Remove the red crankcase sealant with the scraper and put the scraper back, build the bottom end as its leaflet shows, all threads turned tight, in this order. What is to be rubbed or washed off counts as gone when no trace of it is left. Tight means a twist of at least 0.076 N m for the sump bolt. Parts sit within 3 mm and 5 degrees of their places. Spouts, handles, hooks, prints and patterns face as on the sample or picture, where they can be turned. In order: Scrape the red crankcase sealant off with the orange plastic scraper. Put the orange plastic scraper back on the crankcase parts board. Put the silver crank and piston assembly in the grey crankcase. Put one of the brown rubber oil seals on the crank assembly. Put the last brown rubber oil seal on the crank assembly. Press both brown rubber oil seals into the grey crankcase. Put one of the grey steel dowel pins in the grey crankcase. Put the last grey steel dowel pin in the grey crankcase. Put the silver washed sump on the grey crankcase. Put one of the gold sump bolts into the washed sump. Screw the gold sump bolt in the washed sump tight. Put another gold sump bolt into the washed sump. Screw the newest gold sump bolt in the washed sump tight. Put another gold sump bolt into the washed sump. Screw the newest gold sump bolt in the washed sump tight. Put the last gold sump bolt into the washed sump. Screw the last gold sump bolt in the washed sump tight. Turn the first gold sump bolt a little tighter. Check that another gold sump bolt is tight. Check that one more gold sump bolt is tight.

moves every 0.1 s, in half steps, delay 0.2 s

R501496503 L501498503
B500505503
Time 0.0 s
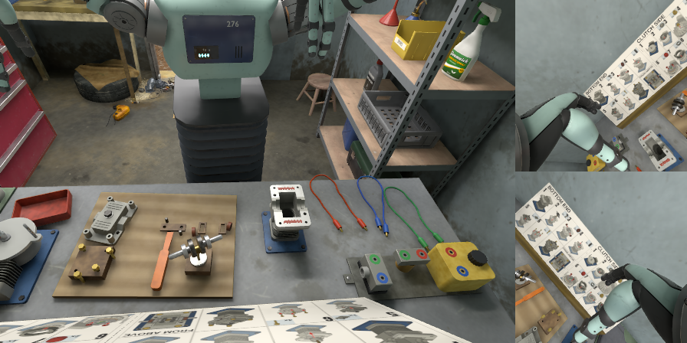C547 R419550338500600500519500402081t513490603i518589604m503590605e365516416 L519542361500600500481500598081t513510603i518411604m503411605e576523420

B499517509
B498533517
B497545524
R526490510 B496552527
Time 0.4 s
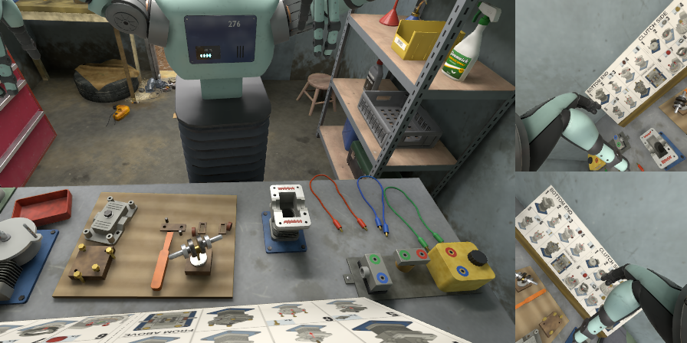C547 R426550338501600500521500402081t513490603i518589604m503590605e374515415 L526542363501600500479500598081t513510603i518411604m503411605e585523425

B496551527
B496544524
B497531517
B499515508
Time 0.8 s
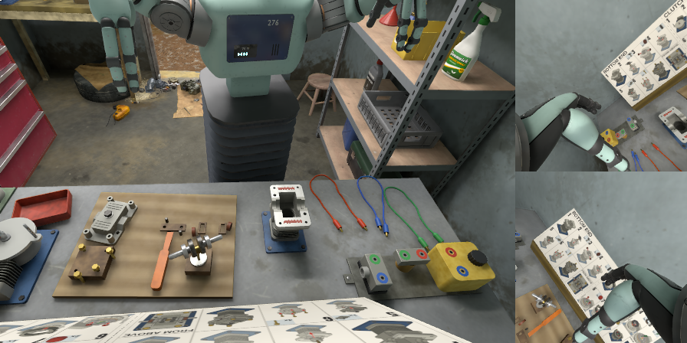C547 R464549342499600500529500404081t513490603i518589604m503590605e399516413 L562543376499600500471500596081t513510603i518411604m503411605e608523440

hold
hold
hold
hold
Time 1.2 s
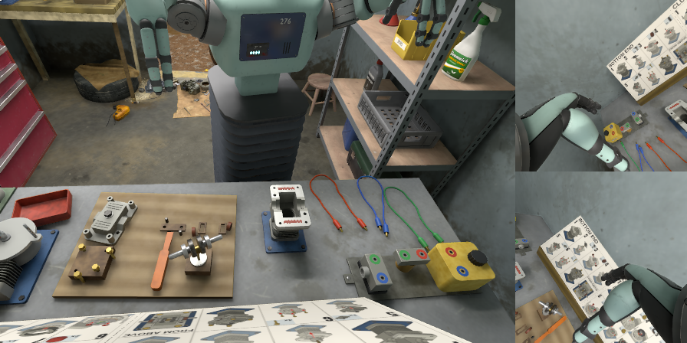C547 R464550342501600500530500405081t513490603i518589604m503590605e403516413 L561542376501600500470500595081t513510603i518411604m503411605e612522442

hold
hold
L500496504
hold
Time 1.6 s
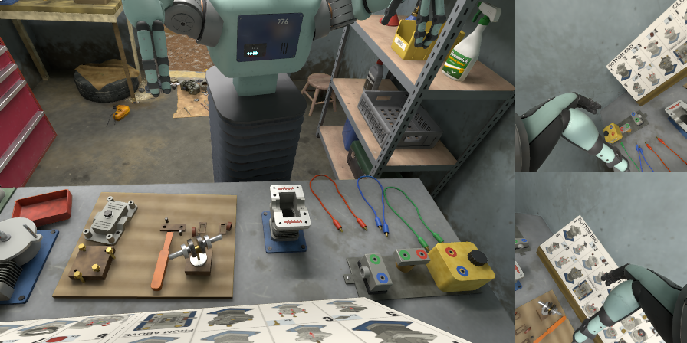C547 R467549343500600500530500405081t513490603i518589604m503590605e404516413 L564542378500600500470500595081t513510603i518411604m503411605e613523443

hold
hold
R503506502e495530481 L503506502e498494508
R505520503e486570460 L505522503e497494517
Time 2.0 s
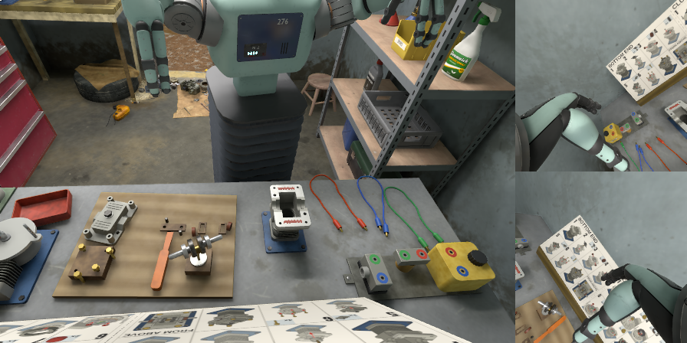C547 R466550342500600500530500405081t513490603i518589604m503590605e403516413 L562542377500600500470500595081t513510603i518411604m503411605e612523443

R502532501e485592453 L503532502e496506516
R500528500e490586460 L500528500e495510513
R498514503e494568467 L498514503e496504511
R498496508e497536477 Le497494510
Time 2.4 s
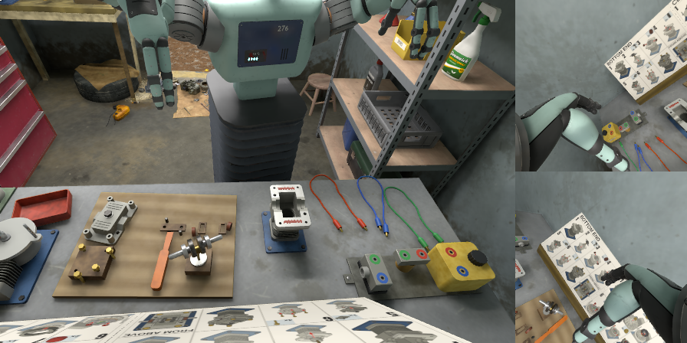C547 R467557342500600500530500405081t513490603i518589604m503590605e400533405 L563550377500600500470500595081t513510603i518411604m503411605e612523446

L500492509
hold
hold
hold
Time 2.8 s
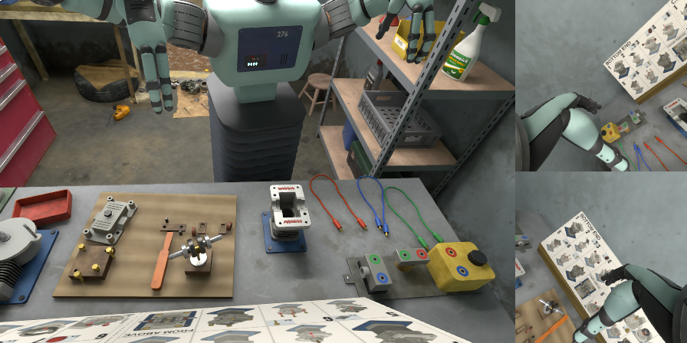C547 R466556343500600500530500405081t513490603i518589604m503590605e400538402 L563549378500600500470500595081t513510603i518411604m503411605e611522448

hold
R509500500500500496500
R519500504504502489500
R528500507506502481500
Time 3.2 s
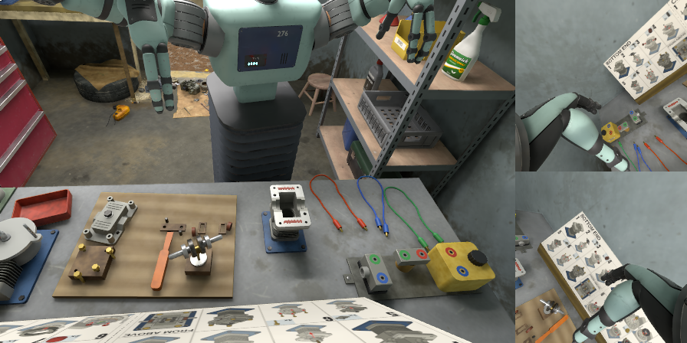C547 R467557342501600500530500405081t513490603i518589604m503590605e400538402 L563549377500600500470500595081t513510603i518411604m503411605e611522448

R542500507509504471500
R554500510514506462500
R563498510519506453500
R571492512527510444500
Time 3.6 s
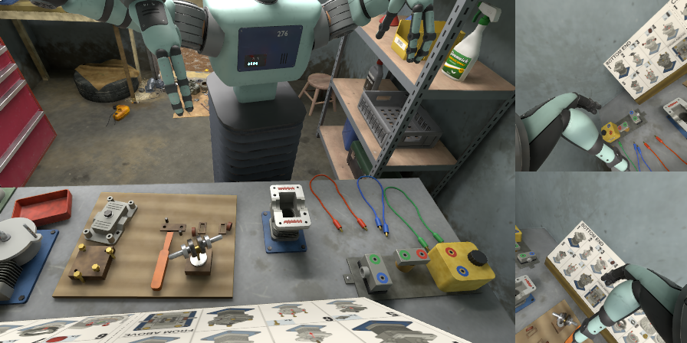C547 R478557344526596510527502404081t513490603i518589604m503590605e401539400 L563549377500600500470500595081t513510603i518411604m503411605e611522448

R577482513534514434500
R581470515544518426500
R577458513555520418500
R567444508566524411500
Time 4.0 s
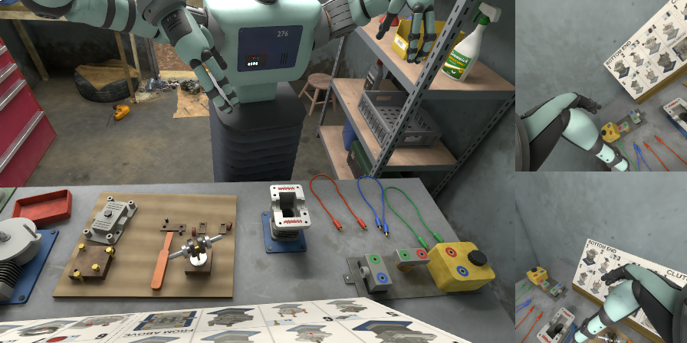C547 R494553347565572526521515403081t513490603i518589604m503590605e401543396 L563549377500600500470500595081t513510603i518411604m503411605e611522448

R553430495581528405500
R533422477593528399500
R507420456605528394500
R476428432616528391500
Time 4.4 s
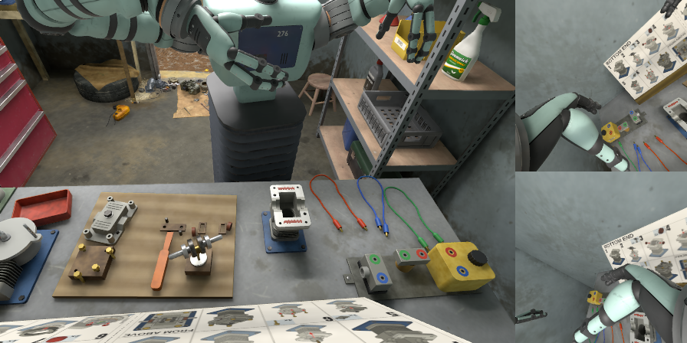C547 R507537345595494529528554420081t513490603i518589604m503590605e402551393 L563549377500600500470500595081t513510603i518411604m503411605e611522448

R445444410625528387500
R416470391631526381500
R402498385621524382500
R408518398600526400500
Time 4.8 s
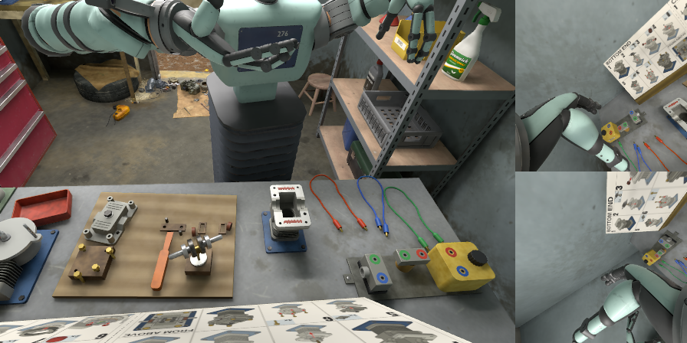C547 R492523320545422456578558478081t513490603i518589604m503590605e400561391 L563549377500600500470500595081t513510603i518411604m503411605e611522448

R429528419577526424500e515546481
R452536439565522445500e522544478
R470552451564516460500e523540479
R486568464566510473500e525536480
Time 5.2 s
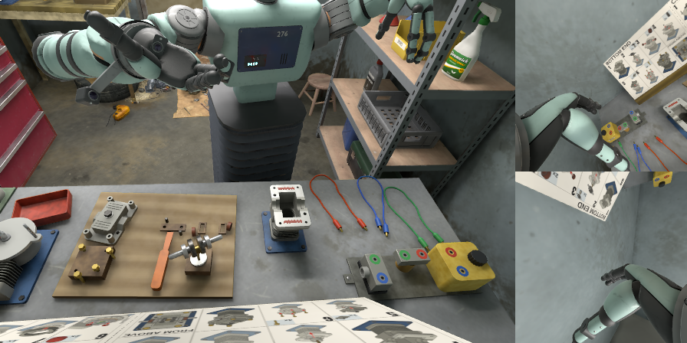C547 R476531301498451413597520486081t513490603i518589604m503590605e402572387 L563549377500600500470500595081t513510603i518411604m503411605e611522448

R500582479568502481500e524538481
R512588495568494485500e522536485
R516596509571488487500e520536488
R504610518578488488500e516534493
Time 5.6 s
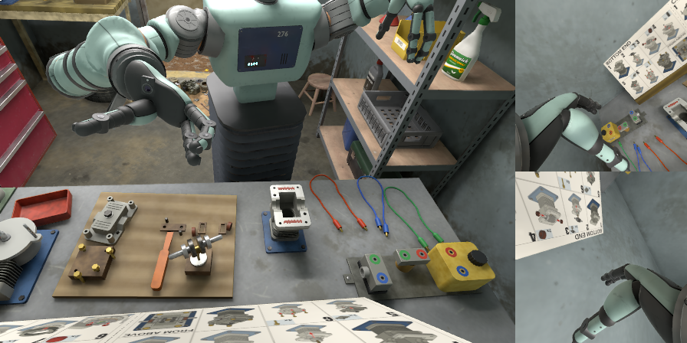C547 R476552297495501400599512495081t513490603i518589604m503590605e407579384 L563549377500600500470500595081t513510603i518411604m503411605e611522448

R482626524586492489500e507532499
R458636534595502489500e503528504
R445632545596508492500e499524506
R440614554590508495500e496520507
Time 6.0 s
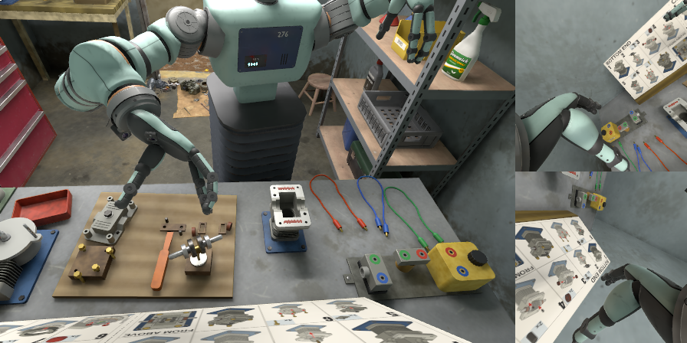C547 R471583303500563422600503503081t513490603i518589604m503590605e408587384 L563549377500600500470500595081t513510603i518411604m503411605e611522448

R443592560579506498500e493516508
R451572559569506500500e496514507
R457554556560504499500e496512507
R460540551548502500500e498512503
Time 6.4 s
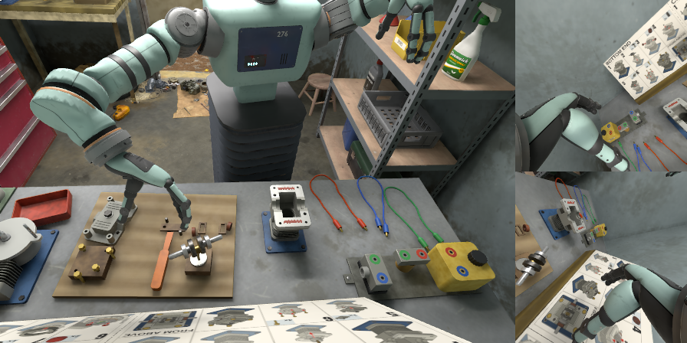C547 R460602315500593462600501500081t513490603i518589604m503590605e406591387 L563549377500600500470500595081t513510603i518411604m503411605e611522448

R467532543538500501500e501514503
R473522535531500501500e502506501
R478514527525500500500e500502500
R485508519516500500500e500502500
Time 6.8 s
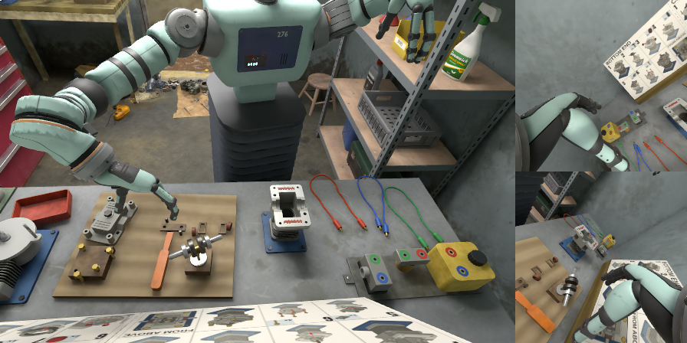C547 R452611326500600494600500500081t513490603i518589604m503590605e405594388 L563549377500600500470500595081t513510603i518411604m503411605e611522448

R493502512509500500500e503502499
hold
hold
hold
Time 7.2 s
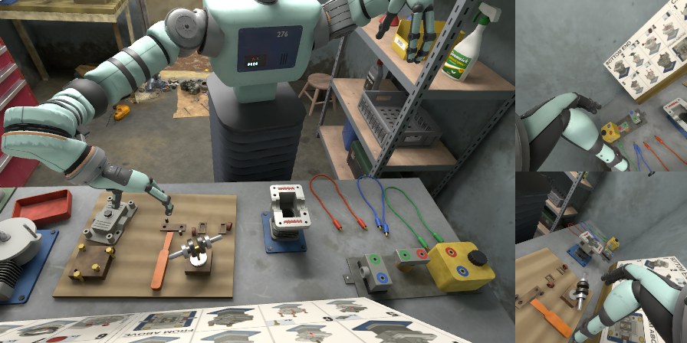C547 R450612328500600500600500501081t513490603i518589604m503590605e405594389 L563549377500600500470500595081t513510603i518411604m503411605e611522448

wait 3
R502494505
R503492506
R503494504
hold
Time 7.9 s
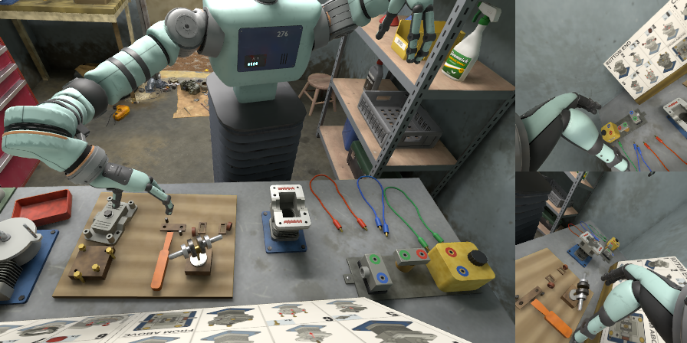C547 R450611328500600500600500501081t513490603i518589604m503590605e404594389 L563549377500600500470500595081t513510603i518411604m503411605e611522448

hold
hold
L499504502501502503500
L496516500505506507500
L491530495509510512500
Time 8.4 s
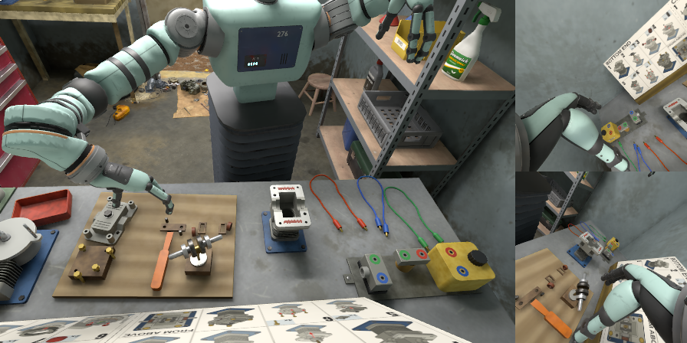C547 R450611328500600500600500501081t513490603i518589604m503590605e405594389 L562550377499600501470499595081t513510603i518411604m503411605e611522448

L486546492511516518500e517542473
L480558491514520524500e523558467
L478566490515522531500e527570467
L475572491515524538500e531582469
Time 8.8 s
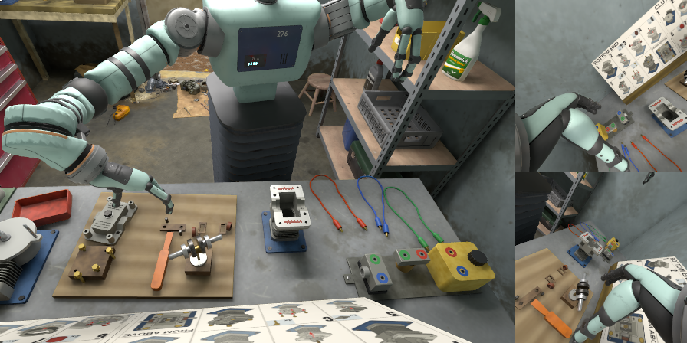C547 R450611328500600500600500500081t513490603i518589604m503590605e405594389 L559560375487599510482488598081t513510603i518411604m503411605e615530443

L475574495514524545500e533592475
L479572497511520550500e533602482
L484568496507516552500e533614491
L494562494503512557500e532620504
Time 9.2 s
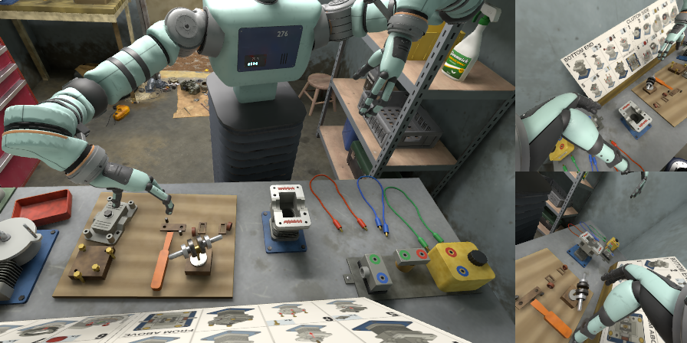C547 R450611328500600500600500501081t513490603i518589604m503590605e404594389 L552576373460588524505476597081t513510603i518411604m503411605e622550438

L506558494500506557500e530622519
L519554495495498554500e527620534
L531550494491490552500e521616544
L541548496491484548500e516606553
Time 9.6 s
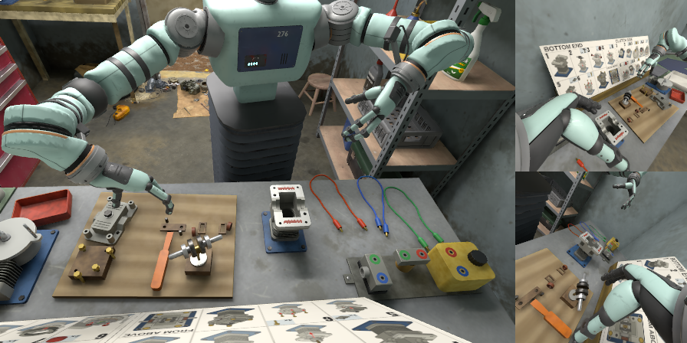C547 R450612328500600500600500501081t513490603i518589604m503590605e404594389 L553590371425561525519483597081t513510603i518411604m503411605e629576442

L550546496491480541500e511596559
L557544497489476535500
L558542498491476529500
L555540503493476521500
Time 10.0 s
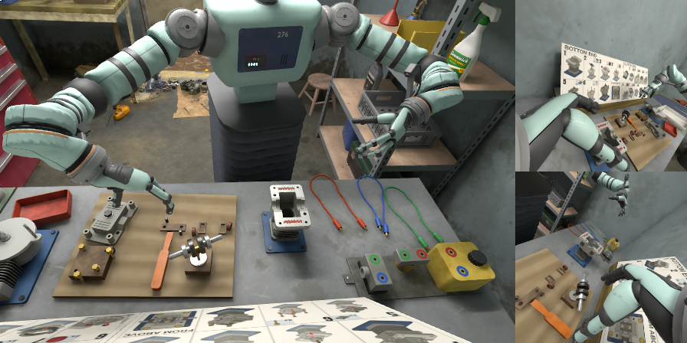C547 R450611328500600500600500501081t513490603i518589604m503590605e404594389 L564599369408537508506495600081t513510603i518411604m503411605e632596455

L550534505494478515500
L542524507496482511500
L529516505498488508500
L514508503498494503500
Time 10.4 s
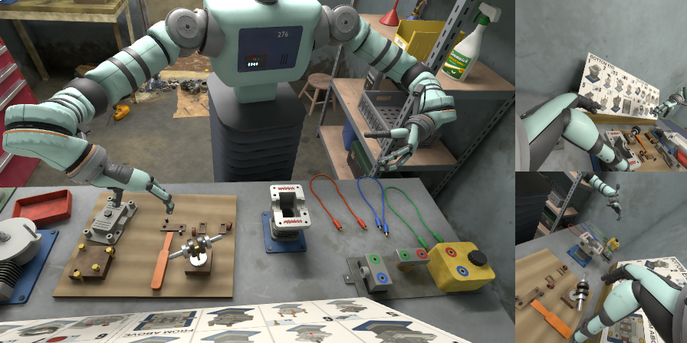C547 R450611328500600500600500501081t513490603i518589604m503590605e404594389 L573605369404528493492499600081t513510603i518411604m503411605e632606466

hold
hold
hold
hold
L501496503
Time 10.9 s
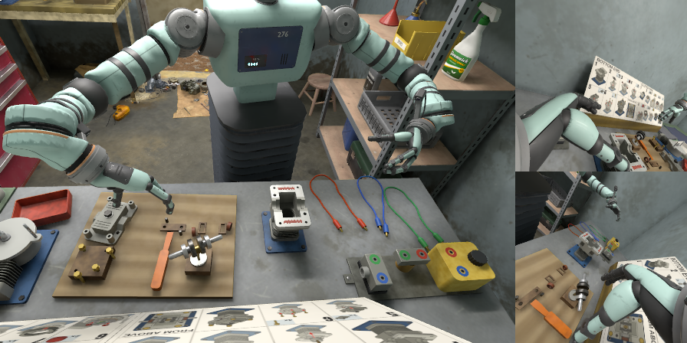C547 R450611328500600500600500501081t513490603i518589604m503590605e405594389 L575607369404526490490500599081t513510603i518411604m503411605e631608468

L502494505
hold
hold
hold
Lm500501500
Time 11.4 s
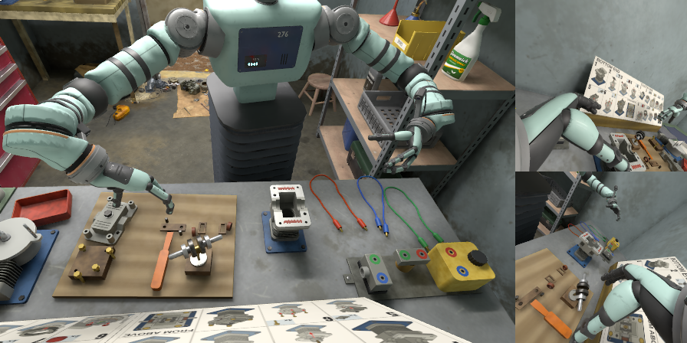C547 R450611328500600500600500501081t513490603i518589604m503590605e404594389 L575606370404526490490500599081t513510603i518411604m503411605e632607468

Li498500500m500516499
Li497500500m500537488
Li496500500m501547468
Li497500500m502537463
Li498500500m501517472
hold
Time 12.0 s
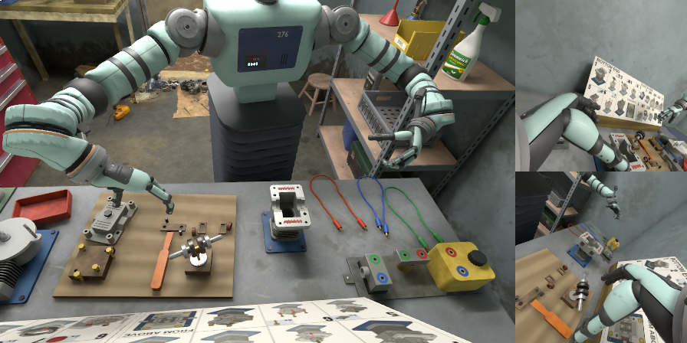C547 R450611328500600500600500501081t513490603i518589604m503590605e404594389 L575606370404526490490500599063t513510603i514411604m504459578e632607468

Lm500502494
Li500501500m500500496
R501506503t500506501i500494501m500494500 L499500502t500494501i500506501
R500520500t500511501i500489501m500488500 L500506500t500489501i500511501
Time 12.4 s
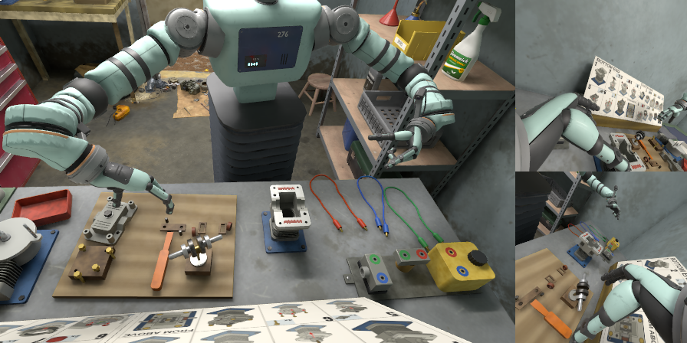C547 R450611328500600500600500501081t513490603i518589604m503590605e404594389 L575606370404526490490500599061t513511603i513411604m505464565e632607468

R499544497t500511501i500488501m500488500 L501516494t500488501i500515501
R500570496t500512500i500489500m500488500 L501526489t500487500i500514500
R500590496t500511500i500489500m500488500 L501534487t500488500i500513500
R500602496t500512500i500489500m500488500 L502538485t500488500i500512500
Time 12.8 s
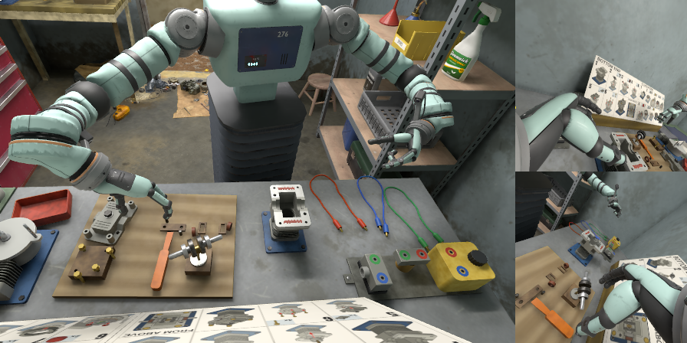C547 R450619328500600500600500501065t513500605i518577606m503578605e406599390 L575609369404526490490500599043t513500605i513425605m505463563e630610467

R501602498t500513500i500489500m500488500 L502540485t500487500i500512500
R500596500497500501500t500505500i500498500m500499500 L502542485t500489500i500512500
R500578500t501518497i500489498m500495499 L502542485t500491500i500510500
R501560503t500501500i500497500m500497500 L502540485t500491500i500505500
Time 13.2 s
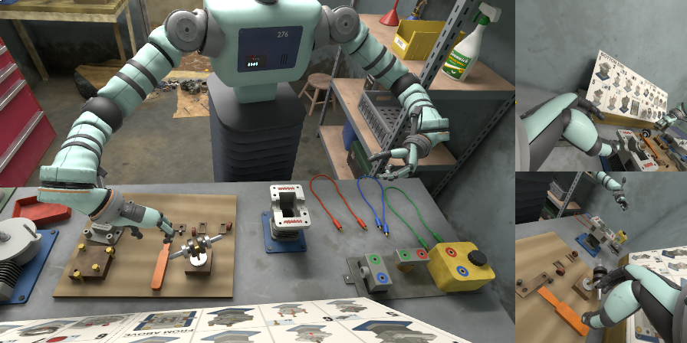C547 R451642326500600501600500501038t513514605i518564606m504564605e410611393 L576618365404526490490500600021t513485605i513440605m505463563e626616464

R501542503t500505499i500494499m500496499 L502538485t500500499
R501524503t501516495i500488497m500492498 L502536485500498500500t500489497i501512496m500500498
R501510503t500498500i500501500m500499500 L501528489t500498500i500502500m501500500
L501516494t500498501
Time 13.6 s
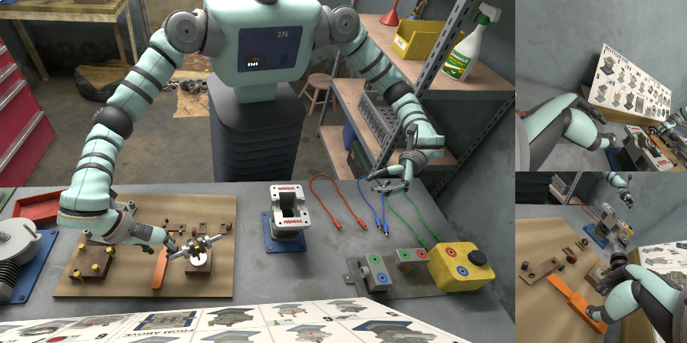C547 R451655326500600500600500501026t513521604i518559605m504561605e412616394 L576628361404526490490500599010t513478604i513447605m505463563e621621461

R499496502 L501506498t500501501i500499501m500500501
Lt501485495i502514494m500500498
L499498502t500499500i499498500m499500500
hold
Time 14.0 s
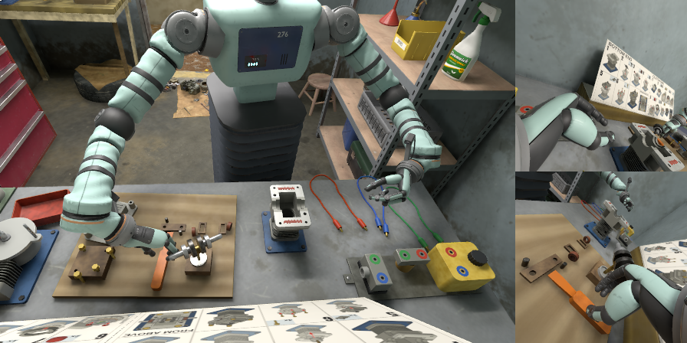C547 R450656326500600500600500501028t513520604i518560605m504560605e413616394 L576632359404526490489500599005t513474604i514450605m505463562e620623460

Lm500500501
R501500503
R501506503
R501514503
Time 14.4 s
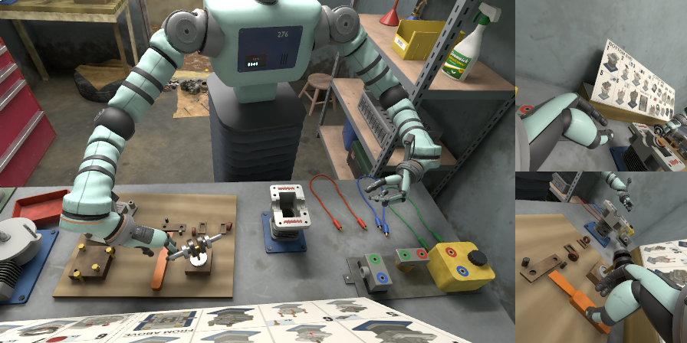C547 R450656326500600500600500501029t513519604i518560605m504560605e413616394 L576632359404526490489500599005t513473604i513448605m505463562e620623460

R501522503
R501526503e519514499
R499524502e519514499
R501518503t500504500i500496500m500496500
